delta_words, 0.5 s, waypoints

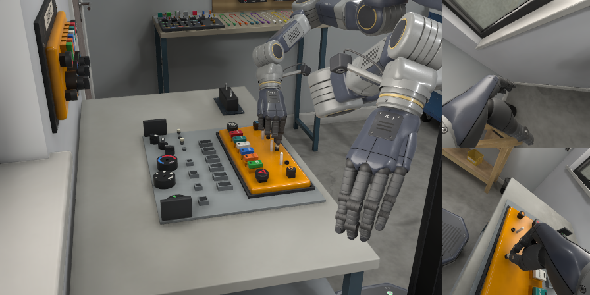R 147 609 1269, 0 100 0, 5 0 -100, 0, tips 15 41 125, 18 51 126, 6 44 73, -10 40 64, -21 39 58. L 191 391 599, 0 100 0, 58 0 82, 96, tips 15 12 123, 21 -106 124, 4 -106 125, -13 -107 122, -28 -104 102. Base. Camera 673, 0 45 90, 100 1 0

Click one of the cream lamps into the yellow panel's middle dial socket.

R down 19 tipaway 0 open 1t503531484i505469483m500500494r500501495l500501496 L right 1 B500500500
